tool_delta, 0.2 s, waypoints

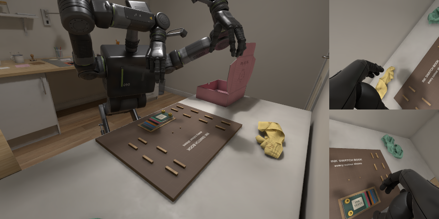R -12 167 666, 0 100 0, -2 0 -100, 45, tips 15 17 124, 24 76 126, 6 77 125, -10 40 66, -21 39 59. L 215 54 654, 0 100 0, -47 0 88, 96, tips 15 12 123, 21 -106 124, 4 -106 125, -13 -107 122, -28 -104 102. Camera 1121, 2 42 91, 100 -4 0

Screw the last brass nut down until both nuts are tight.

done
